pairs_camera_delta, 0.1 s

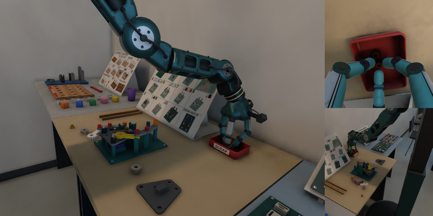R 232 116 644, -6 95 31, -100 -8 4, 17, tips 0 -17 152, 14 8 152, -14 8 152. Base. Camera 318, 7 -95 -31

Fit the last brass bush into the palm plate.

position x=-4 y=-19 z=-4 rotation rx=+0.0 ry=+0.0 rz=+0.1 grip=+1 index index_x=-1 index_y=+0 index_z=+0 middle middle_x=+0 middle_y=+0 middle_z=+0 | base forward=+0 left=+0 turn_left=+0.0
